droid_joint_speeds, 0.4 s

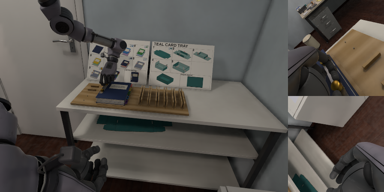R joints -39 19 122 49 -51 95, 273 -207 183, 37 90 -23, 26 -34 -91, 16, tips 15 31 124, 22 62 125, 5 62 125, -12 63 122, -31 63 109. L joints 13 27 53 53 -98 -138, 314 449 55, 0 1 -100, 48 88 1, 9, tips 15 -29 108, 22 -61 110, 5 -45 62, -12 -42 56, -28 -40 51. Torso joints 674. Base. Camera 297 -485 491, 23 85 -48, 97 -23 5

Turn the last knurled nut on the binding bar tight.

[0.00, 0.00, 0.00, 0.00, 0.00, 0.00, 0.83, 0.000, 0.000, 0.000, 0.000, 0.000, 0.000, 0.000, 0.000, 0.000, 0.000, 0.000, 0.000, 0.000, 0.000, 0.000, -0.73, 0.35, 0.71, 0.96, 1.20, 1.70, 0.87, 0.001, 0.000, 0.000, 0.000, -0.006, -0.001, 0.000, 0.000, 0.016, 0.000, 0.003, 0.013, 0.000, 0.003, 0.011, 0.000, 0.000, 0.000, 0.000]
